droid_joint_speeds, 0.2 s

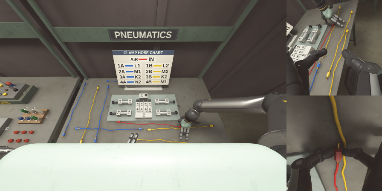R joints 68 53 -124 101 -43 -19 -43, 337 -317 2, -7 1 -100, -100 6 7, 14, tips 0 -9 129, 23 100 131, 0 22 129, -23 100 131. L joints 15 58 -125 141 50 -12 59, 137 16 220, 42 -77 -48, -89 -25 -39, 31, tips 0 25 145, 23 -101 131, 0 -23 147, -23 -101 131. Torso joints 926. Base. Head 0 57. Camera 122 0 819, 54 0 -84, 0 -100 0

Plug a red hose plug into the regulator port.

[0.00, 0.00, 0.00, 0.00, 0.00, 0.00, 0.00, 0.92, 0.000, 0.002, -0.009, 0.000, 0.000, 0.000, 0.000, -0.025, -0.014, 0.000, 0.000, 0.000, 0.00, 0.00, 0.00, 0.00, 0.00, 0.00, 0.00, 0.76, 0.000, 0.000, 0.000, 0.000, 0.000, 0.000, 0.000, 0.000, 0.000, 0.000, 0.000, 0.000, 0.000, 0.000, 0.000, 0.00, 0.00, 0.00]
